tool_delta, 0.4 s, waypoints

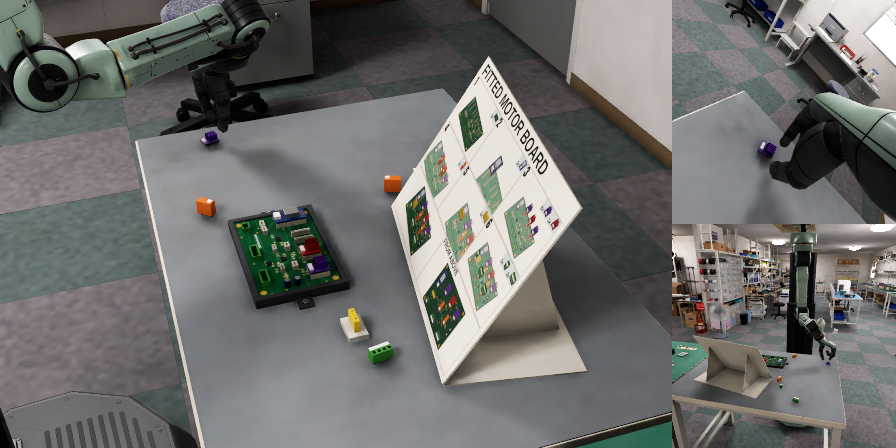R -252 758 1448, 0 100 -1, -54 1 84, 15, tips 19 33 148, 20 80 150, 8 52 89, -13 48 79. Base. Camera 819, -2 57 82, 100 4 0

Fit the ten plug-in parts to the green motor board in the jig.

R507514509499500498501t500499500i500500500m500500500r500500499
